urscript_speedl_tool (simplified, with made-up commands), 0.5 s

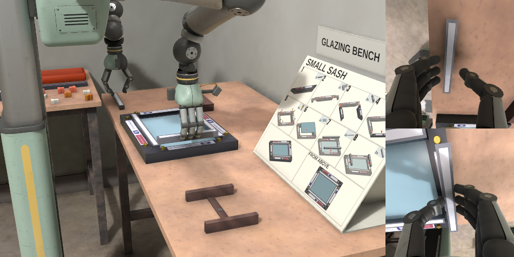R -18 471 1221, 0 100 0, 30 0 -96, 15, tips 0 -16 144, 23 15 147, 0 16 146, -23 17 147. L -303 493 1751, 0 100 0, 95 0 31, 35, tips 0 27 144, 23 -25 146, 0 -25 146, -23 -25 147. Base. Camera 548, 0 35 94, 100 1 0

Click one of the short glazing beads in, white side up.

right: speedl(in_tool([0.007, -0.063, 0.001, 0.01, 0.00, -0.12]), a=5)
right: rq_move(255)
right: set_thumb([0.000, 0.000, 0.000])
right: set_index([0.000, 0.000, 0.000])
right: set_middle([0.000, 0.000, 0.000])
right: set_ring([0.000, 0.000, 0.000])
left: speedl(in_tool([0.000, -0.001, -0.001, 0.00, 0.00, 0.00]), a=5)
left: rq_move(185)
left: set_thumb([0.000, 0.000, 0.000])
left: set_index([0.000, 0.000, 0.000])
left: set_middle([0.000, 0.000, 0.000])
left: set_ring([0.000, 0.000, 0.000])
set_base([0.000, 0.000, 0.000])
